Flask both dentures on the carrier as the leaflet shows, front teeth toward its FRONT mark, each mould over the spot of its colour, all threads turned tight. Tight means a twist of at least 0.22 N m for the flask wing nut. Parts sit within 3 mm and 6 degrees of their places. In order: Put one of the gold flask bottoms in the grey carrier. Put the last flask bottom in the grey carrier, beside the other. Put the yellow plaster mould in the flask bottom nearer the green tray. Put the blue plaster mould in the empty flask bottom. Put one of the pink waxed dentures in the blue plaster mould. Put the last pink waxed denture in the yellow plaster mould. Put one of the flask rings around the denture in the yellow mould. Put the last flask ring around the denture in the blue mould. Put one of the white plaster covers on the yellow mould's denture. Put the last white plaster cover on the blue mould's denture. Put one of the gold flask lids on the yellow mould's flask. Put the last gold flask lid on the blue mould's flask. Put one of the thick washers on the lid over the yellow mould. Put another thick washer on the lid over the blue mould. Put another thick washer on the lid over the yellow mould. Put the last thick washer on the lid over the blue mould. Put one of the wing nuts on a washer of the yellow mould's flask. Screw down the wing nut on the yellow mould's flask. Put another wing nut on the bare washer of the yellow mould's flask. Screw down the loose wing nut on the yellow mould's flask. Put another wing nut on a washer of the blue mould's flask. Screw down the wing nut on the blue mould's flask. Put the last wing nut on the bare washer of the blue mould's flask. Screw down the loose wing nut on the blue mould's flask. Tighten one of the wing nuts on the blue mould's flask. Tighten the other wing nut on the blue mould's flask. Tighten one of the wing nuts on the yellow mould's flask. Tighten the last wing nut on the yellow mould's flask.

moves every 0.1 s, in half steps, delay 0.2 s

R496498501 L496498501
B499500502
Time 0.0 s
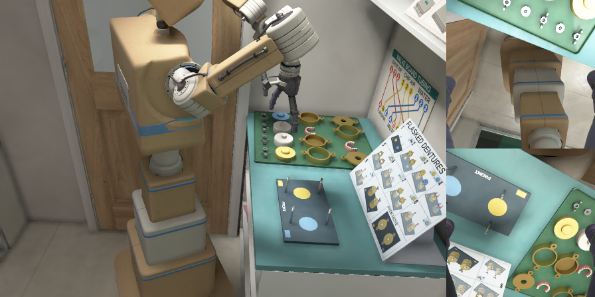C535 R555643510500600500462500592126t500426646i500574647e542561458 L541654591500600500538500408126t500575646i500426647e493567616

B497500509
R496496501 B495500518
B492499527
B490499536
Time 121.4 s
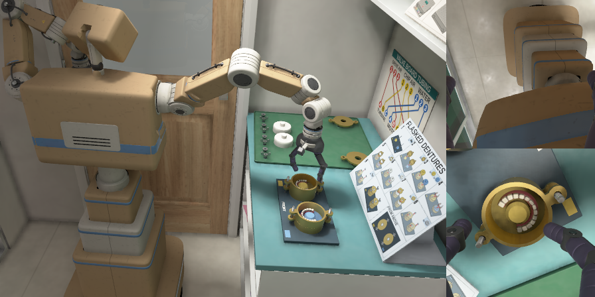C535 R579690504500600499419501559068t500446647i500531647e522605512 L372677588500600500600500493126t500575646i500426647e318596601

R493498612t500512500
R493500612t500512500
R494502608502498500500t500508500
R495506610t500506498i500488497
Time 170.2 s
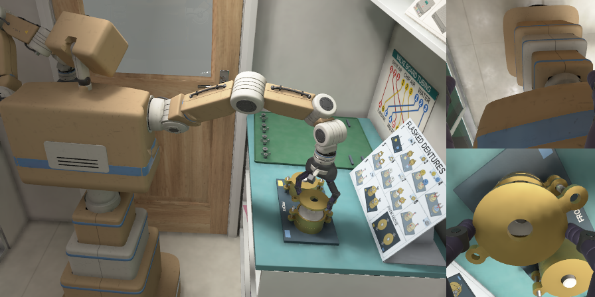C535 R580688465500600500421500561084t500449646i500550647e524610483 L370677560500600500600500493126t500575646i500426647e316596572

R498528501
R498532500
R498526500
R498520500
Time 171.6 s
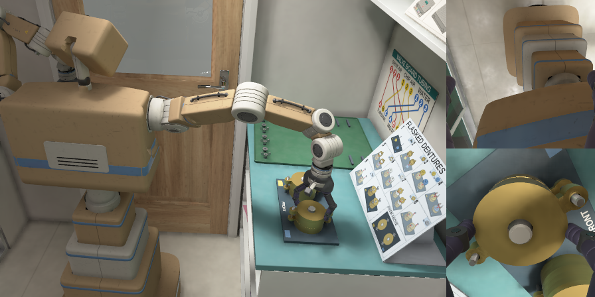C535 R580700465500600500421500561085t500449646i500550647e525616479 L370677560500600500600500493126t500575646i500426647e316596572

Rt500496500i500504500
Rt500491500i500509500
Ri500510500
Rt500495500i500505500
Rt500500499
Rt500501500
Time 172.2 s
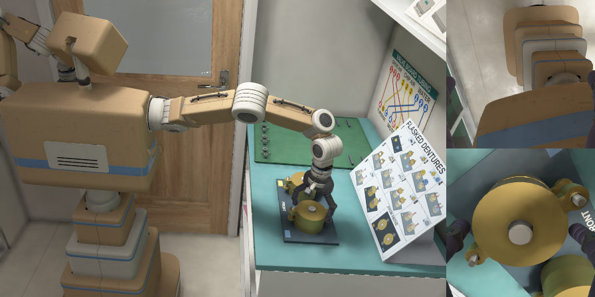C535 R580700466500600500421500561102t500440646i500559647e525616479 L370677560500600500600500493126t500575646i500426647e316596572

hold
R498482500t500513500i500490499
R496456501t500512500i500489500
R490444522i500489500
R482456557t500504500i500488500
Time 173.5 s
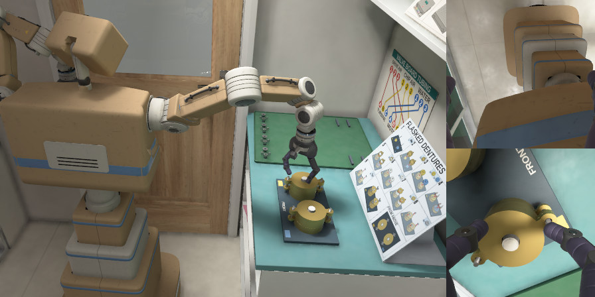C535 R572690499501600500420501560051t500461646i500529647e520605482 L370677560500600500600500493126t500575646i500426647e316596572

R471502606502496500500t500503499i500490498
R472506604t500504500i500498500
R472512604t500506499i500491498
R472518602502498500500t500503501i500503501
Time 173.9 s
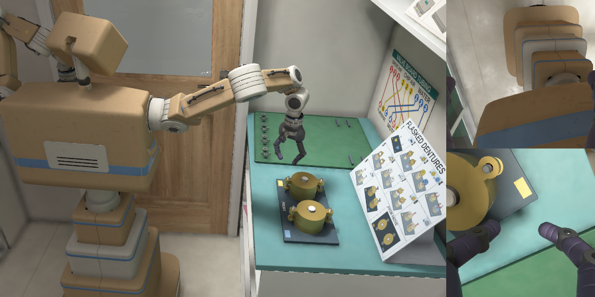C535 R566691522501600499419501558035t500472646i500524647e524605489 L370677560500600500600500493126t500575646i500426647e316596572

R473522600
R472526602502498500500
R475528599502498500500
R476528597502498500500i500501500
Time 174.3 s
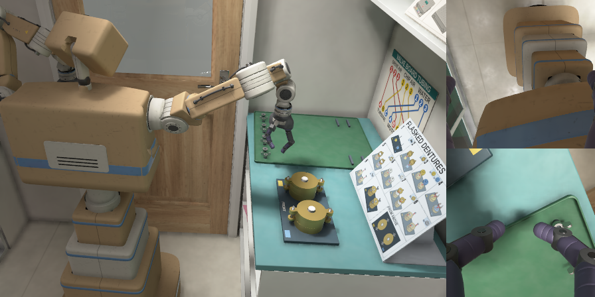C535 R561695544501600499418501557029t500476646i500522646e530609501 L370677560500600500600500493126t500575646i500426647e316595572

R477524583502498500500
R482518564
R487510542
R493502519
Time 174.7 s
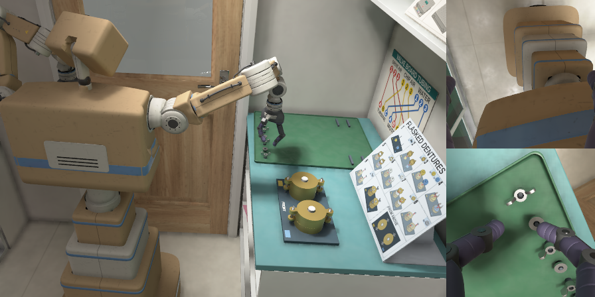C535 R556701564500600499417501556031t500476647i500524647e534614517 L370677560500600500600500493126t500575646i500426647e316595572

hold
hold
R499496498
R499506498
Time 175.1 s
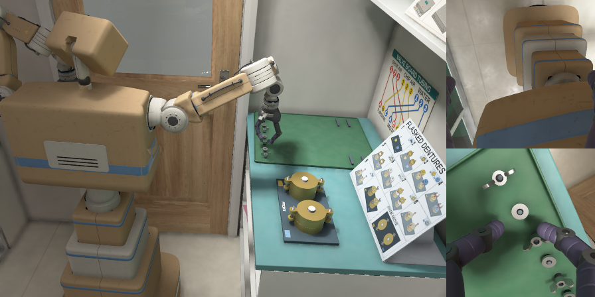C535 R554703570500600500417500556032t500476647i500524647e534614522 L370677560500600500600500493126t500575646i500426647e316595572

R499524498
R497538497
R497542497
R499534498
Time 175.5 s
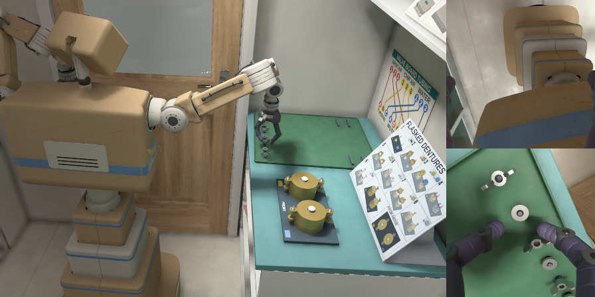C535 R555705570500600500417500556032t500476647i500524647e535616522 L370677560500600500600500493126t500575646i500426647e316595572

R497524497
R499512498
hold
hold
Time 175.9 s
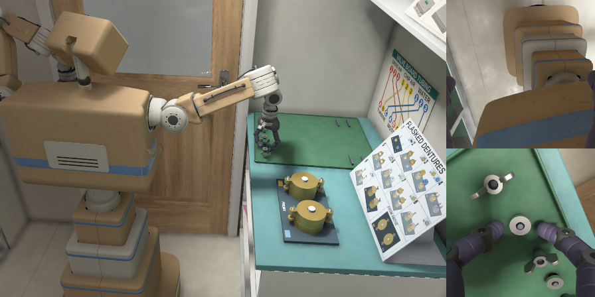C535 R555713570500600500417500556032t500476647i500524647e537620522 L370677560500600500600500493126t500575646i500426647e316595572

Rt500506500i500494500
R497496497i500489500
Rt500506500i500495500
Rt500506500i500494500
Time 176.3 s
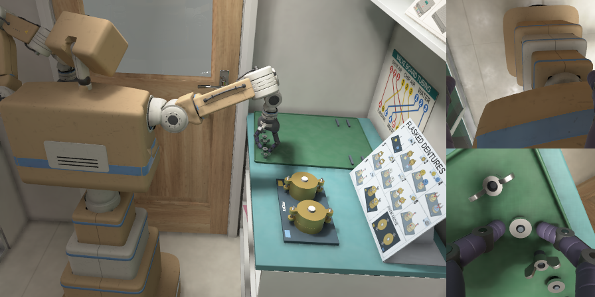C535 R555714569500600500417500556023t500480647i500520647e537621522 L370677560500600500600500493126t500575646i500426647e316595572

Rt500504499i500496499
Rt500506497i500490496
Rt500506497i500488495
R499488498t500507497
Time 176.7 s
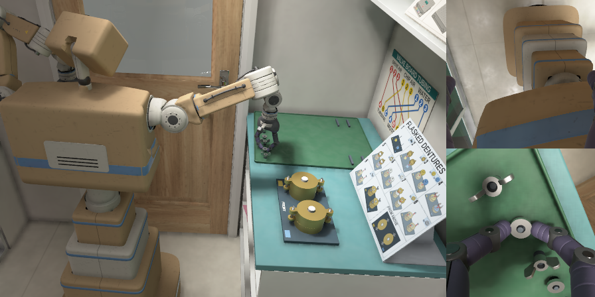C535 R554714569500600500417500556017t500483647i500517647e537621522 L370677560500600500600500493126t500575646i500426647e316595572

R499478498
R497468497
R497462497
R499458498
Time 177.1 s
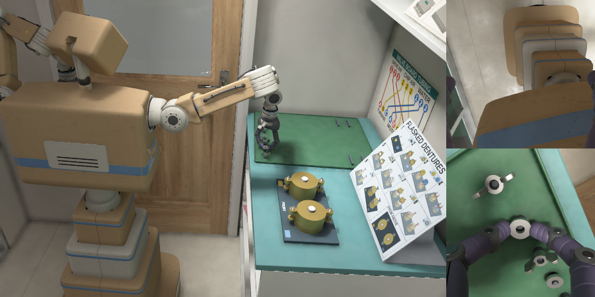C535 R554711569500600500417500556016t500483646i500516646e536619522 L370677560500600500600500493126t500575646i500426647e316595572

R499460498
R499474498
hold
hold
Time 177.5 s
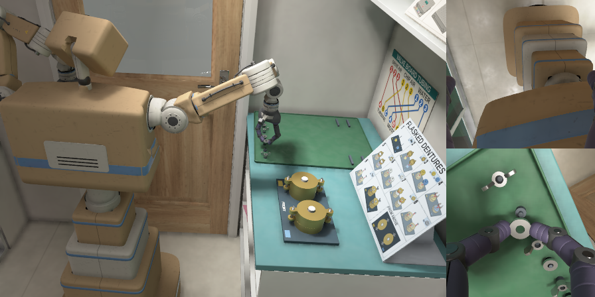C535 R555704569500600500417500556016t500483646i500516646e535616521 L370677560500600500600500493126t500575646i500426647e316595572

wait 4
R497496497
hold
hold
R502488474502506500500
R507480446502514500500
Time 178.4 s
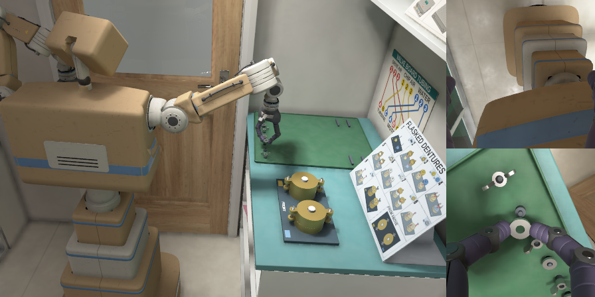C535 R554704569500600500417500556016t500483646i500516646e535615521 L370677560500600500600500493126t500575646i500426647e316595572

R511474422500522500500e496488435
R515470407498526500500e480468433
R516468397498528500500e472464429
R517466393498530500500e470472429
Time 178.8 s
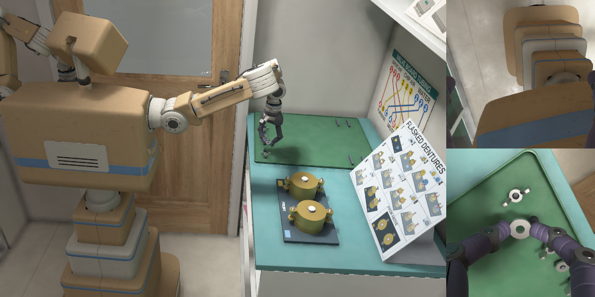C535 R557700558500600501424499565016t500483646i500516646e533612508 L370677559500600500600500493126t500575646i500426647e316595572

R516466397500530500500
R518468395500530502500
R516470397498530501500
R518470395498530500500
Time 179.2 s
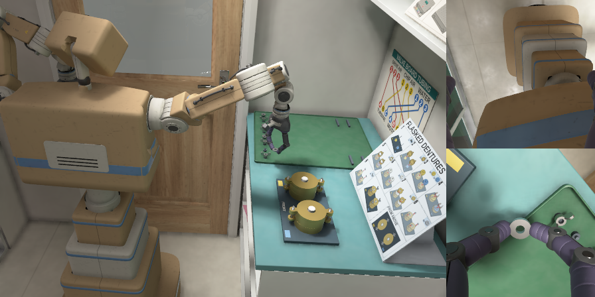C535 R560695539500600501437499578016t500483646i500516646e528608496 L370677560500600500600500493126t500575646i500426647e316596572

R518476397498530500500
R517482399498528500500
R514488411498524500500
R509494430498520500500
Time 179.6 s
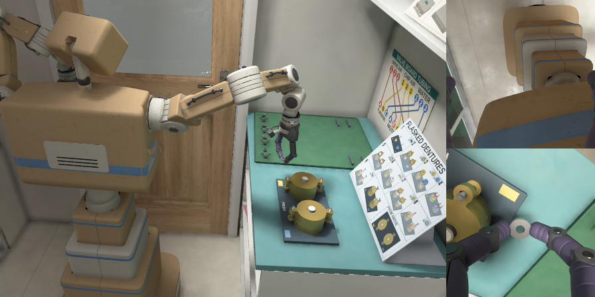C535 R564690517500600501456499590016t500483646i500516646e522606484 L370677560500600500600500493126t500575646i500426647e316596572

R503496462
hold
hold
hold
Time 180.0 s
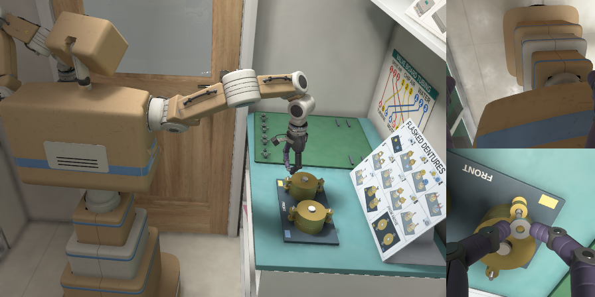C535 R567689503500600501469499595016t500483646i500516646e518606479 L370677559500600500600500493126t500575646i500426647e316596572

hold
hold
R499516498
R497534497
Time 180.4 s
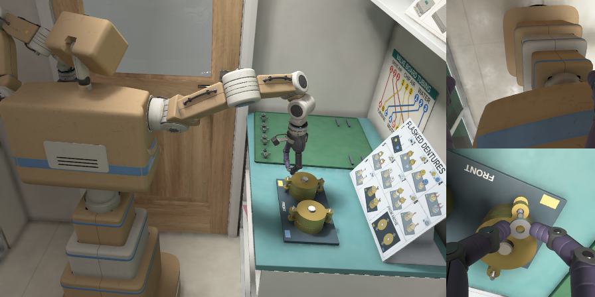C535 R567689503500600500469500595016t500483646i500516646e518605480 L370677560500600500600500493126t500575646i500426647e316596572

R497536497
R496526499
R498520500
R498516500
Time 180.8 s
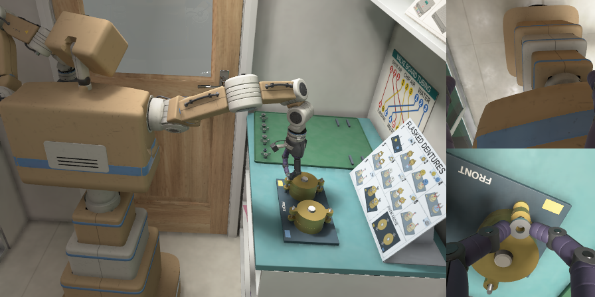C535 R567695503500600500469500595016t500483646i500516646e520609478 L370677560500600500600500493126t500575646i500426647e316596572

R497508497
R497502497
hold
hold
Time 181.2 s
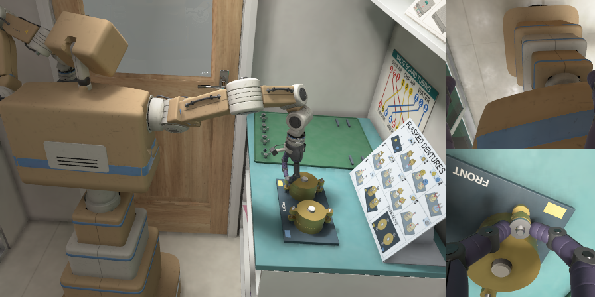C535 R567698503500600500469500595016t500483646i500516646e521611478 L370677560500600500600500493126t500575646i500426647e316596572

Rt500504499i500495499
Rt500499500i500499500
Rt500498500i500502500
Rt500496500i500504500
Rt500494500i500507500
hold
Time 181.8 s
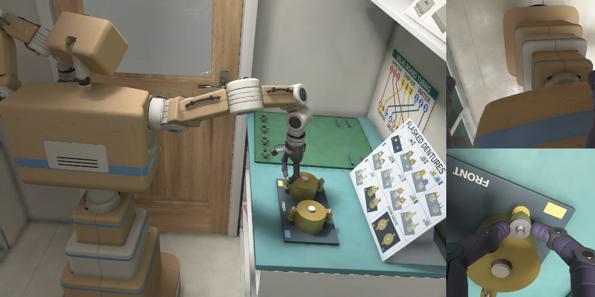C535 R567698503500600500469500595018t500482646i500517647e521611477 L370677560500600500600500493126t500575646i500426647e316596572

hold
hold
R498482500
R498458500
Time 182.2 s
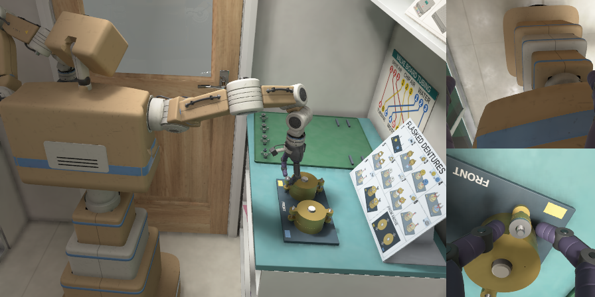C535 R567698503500600500469500595030t500476646i500523647e521611477 L370677560500600500600500493126t500575646i500426647e316596572

R496446517500496500500
R492452549500490500500
R489472578500484500500
R486492596500480500500
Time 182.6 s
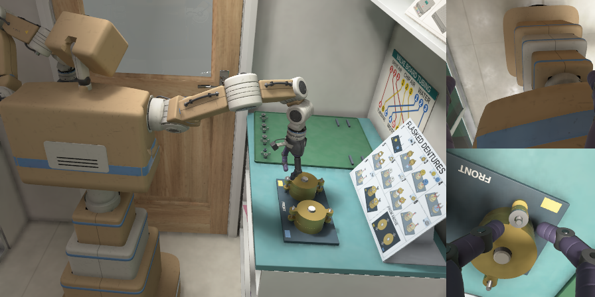C535 R567692504500600500468500595031t500476646i500524647e520607479 L370677559500600500600500493126t500575646i500426647e316596572

R486506604502478500500
R486514604502478500500
R485516601502478500500
R484516603502478500500
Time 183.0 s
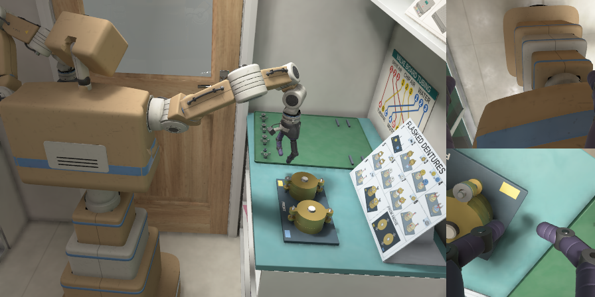C535 R565689523500600499455501589031t500476646i500524647e524606489 L370677560500600500600500493126t500575646i500426647e316595572

R487516602502478499500
R487518602502478499500
R487516602502478500500
R487516600502478500500
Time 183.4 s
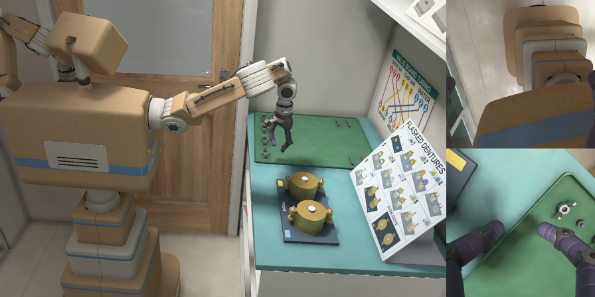C535 R562693545500600500441500581031t500476646i500524647e530609503 L370677560500600500600500493126t500575646i500426647e316595572

R485516601502478499500
R486516604502478499500
R487514600502478499500
R488514598502478500500
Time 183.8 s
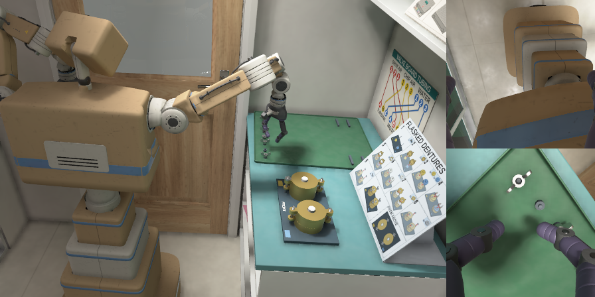C535 R559698570500600499428500569031t500476646i500524647e532611527 L370677560500600500600500493126t500575646i500426647e316595572

R489512586502482500500
R492508566502486499500
R494504542504490499500
R496498517
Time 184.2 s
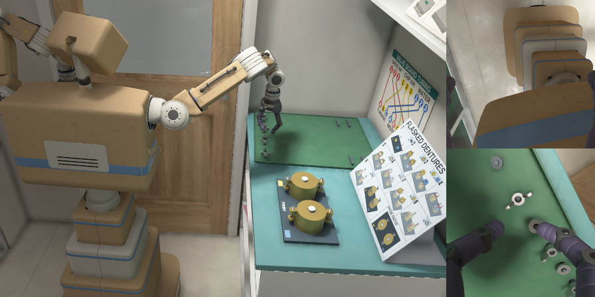C535 R557702587499600499420500560031t500476646i500524647e528613542 L370677560500600500600500493126t500575646i500426647e316595572

R497496503502498499500
hold
hold
R497514497
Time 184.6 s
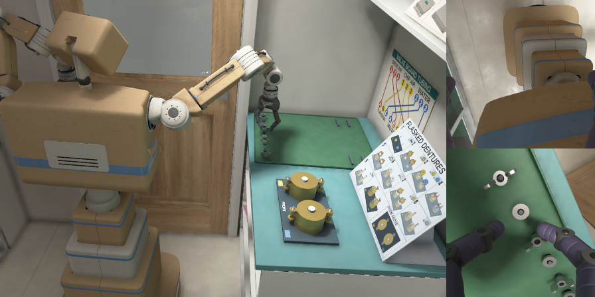C535 R556703593500600500417500556031t500476646i500524647e526615546 L370677560500600500600500493126t500575646i500426647e316595572

R497532497
R499540498
R499538498
R497528497
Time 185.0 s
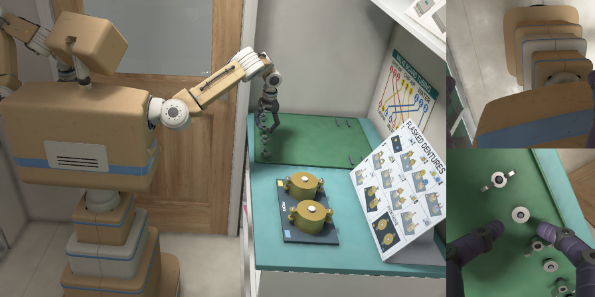C535 R556707593500600500417500556031t500476646i500524647e527617547 L370677560500600500600500493126t500575646i500426647e316595572

R497518497
hold
R499500498
hold
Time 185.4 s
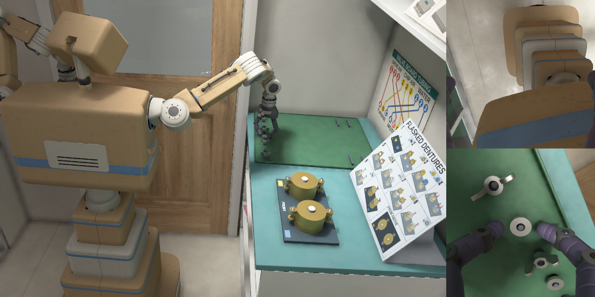C535 R556714593500600500417500556031t500476646i500524647e528620547 L370677560500600500600500493126t500575646i500426647e316595572

Rt500511500i500489500
Rt500504499i500494499
Rt500504500i500496500
Rt500501499i500498499
Rt500506499i500493498
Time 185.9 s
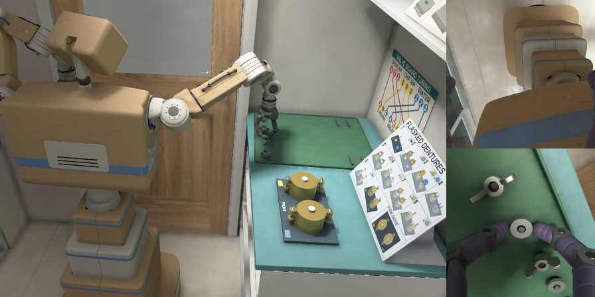C535 R556714593500600500417500556019t500482646i500518647e528620547 L370677560500600500600500493126t500575646i500426647e316595572

Rt500508498i500489497
R497492497i500490497
R497482497
R497472497
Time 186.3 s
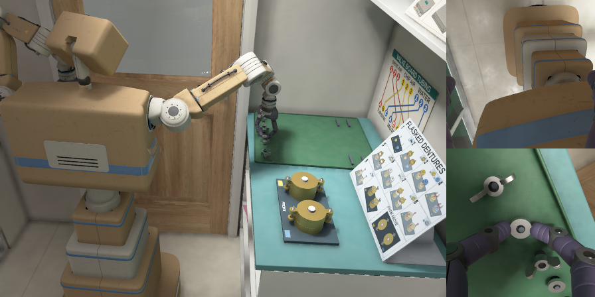C535 R556714593500600500417500556016t500483646i500516646e528620547 L370677560500600500600500493126t500575646i500426647e316595572

R499464498
R499460498
R498458500
R496466499
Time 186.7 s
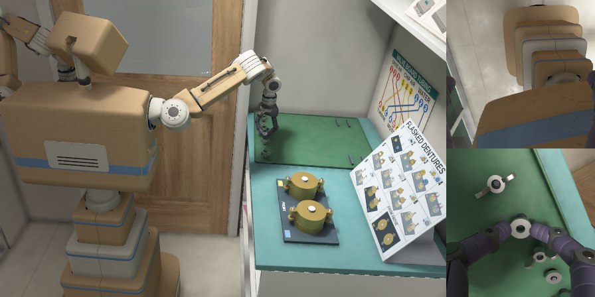C535 R556710593500600500417500556016t500483646i500516646e528618547 L370677560500600500600500493126t500575646i500426647e316595572

hold
hold
hold
hold
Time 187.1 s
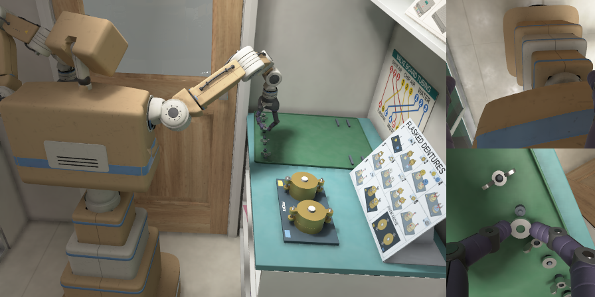C535 R556704593500600501417500556016t500483646i500516646e526615546 L370677560500600500600500493126t500575646i500426647e316595572

R504492474500492500500
R512486451500482500500
R518480428500472500500
R521478415500466500500
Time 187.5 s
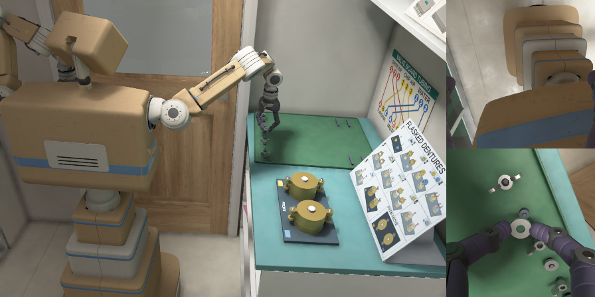C535 R557703590500600500415500552016t500483646i500516646e527615545 L370677560500600500600500493126t500575646i500426647e316595572

R523478407500464500500e508476434
R524478403498462500500
R524476405498462500500
R524476405498464500500
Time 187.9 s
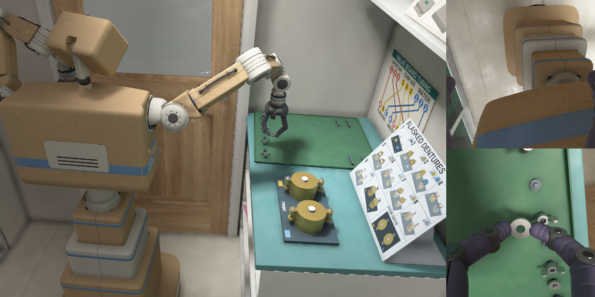C535 R562700573500600501405500530016t500483646i500516646e530610530 L370677559500600500600500493126t500575646i500426647e316595572

R526476403498462500500
R526476403498462500500
R525476407498464500500
R526476405498462500500
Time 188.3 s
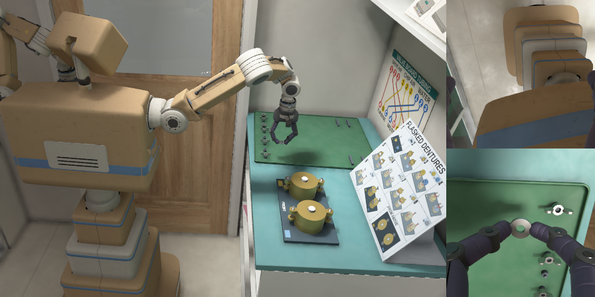C535 R568695553500600501400500503016t500483646i500516646e529606516 L370677560500600500600500493126t500575646i500426647e316596572

R525476407498462500500
R524478405499462498500
R524482405499464498500
R526484403500462500500
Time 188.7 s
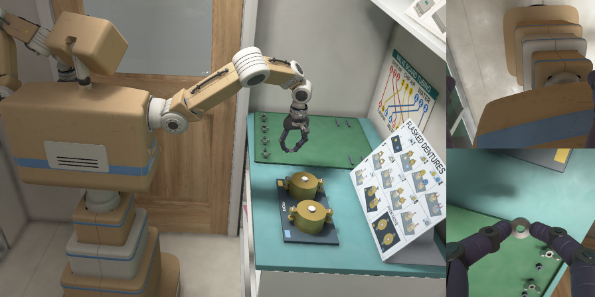C535 R574691534500600500403500476016t500483646i500516646e526602507 L370677560500600500600500493126t500575646i500426647e316596572

R526486403500462500500
R526490403498462500500
R526494403498462500500
R526498405498462500500
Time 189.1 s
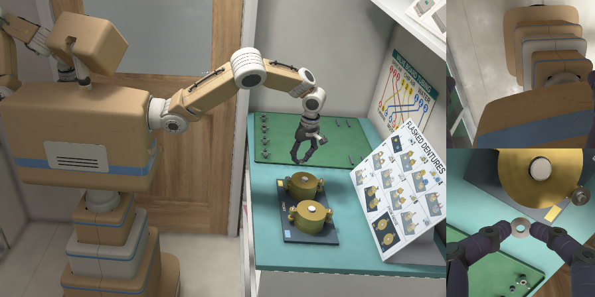C535 R580689514500600501413500450016t500483646i500516646e524600501 L370677560500600500600500493126t500575646i500426647e316596572

R525498401499462498500
R524496403500464498500
R526496403500464498500
R526498403498462500500
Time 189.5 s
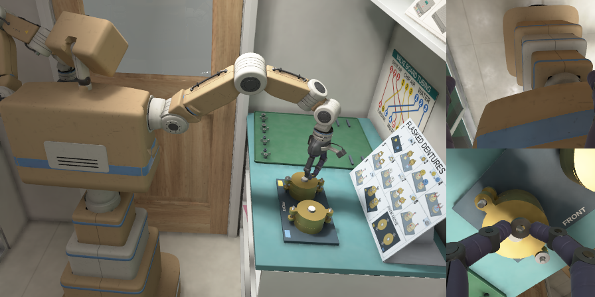C535 R587689491500600501432500427016t500483646i500516646e526604497 L370677560500600500600500493126t500575646i500426647e316596572

R525498407498464500500
R524498413499466498500
R518498428499472498500
R512496445499480498500
